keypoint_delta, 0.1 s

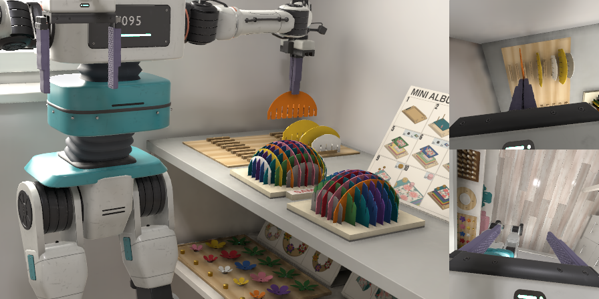R -267 247 1426, 0 100 0, -83 0 -56, 128. L 243 403 2385, 0 100 0, 48 0 -88, 1. Base. Camera 573, 1 25 97, 100 -4 0

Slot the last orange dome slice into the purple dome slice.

R500500500 L500449498498500502502500494 B500500500
